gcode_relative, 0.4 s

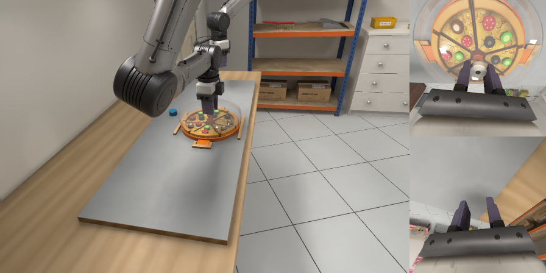R 208 -341 127, -1 0 -100, 64 -77 0, 35. L 156 29 90, 0 0 -100, -9 -100 0, 29. Base. Camera -70 800 495, 26 -80 -54, -96 -27 -6

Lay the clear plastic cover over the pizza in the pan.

T2 G91 G1 X-0.2 Y-0.2 Z-6.2 A0.0 B0.0 C0.0 S19.8
